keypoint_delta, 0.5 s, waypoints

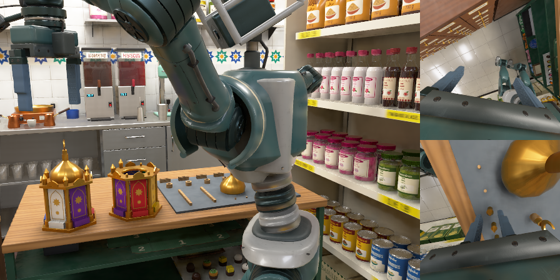R 192 475 1496, 0 100 0, -34 0 94, 34. L -276 54 658, 0 100 0, 31 0 95, 110. Base. Camera 538, 0 19 98, 100 1 0

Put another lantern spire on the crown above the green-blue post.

R500535500500499500500499500 L500500500 B500500500
